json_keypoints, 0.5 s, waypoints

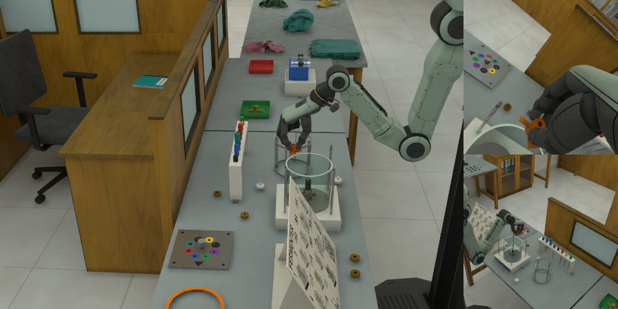R 532 -55 281, 3 -1 -100, 99 -16 4, 10, tips 20 42 148, 31 70 150, 7 72 150, -13 51 67. Base. Camera 833 1543 1151, -5 -87 -49, -100 7 -3
{"arm": {"points": [528.0, -53.9, 401.3, 517.3, -52.3, 280.9, 547.1, -57.2, 281.9], "thumb": [19.8, 41.7, 148.1], "index": [31.2, 70.0, 149.8], "middle": [7.3, 71.9, 149.6], "ring": [-13.5, 51.4, 67.4]}, "base": [0.0, 0.0, 0.000]}

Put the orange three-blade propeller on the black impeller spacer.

{"arm": {"points": [528.2, -53.9, 401.3, 522.7, -53.1, 281.0, 542.4, -56.3, 281.7], "thumb": [21.7, 57.0, 143.4], "index": [29.5, 61.9, 146.8], "middle": [7.2, 64.3, 146.6], "ring": [-13.4, 50.6, 67.9]}, "base": [-56.1, 0.0, 0.000]}
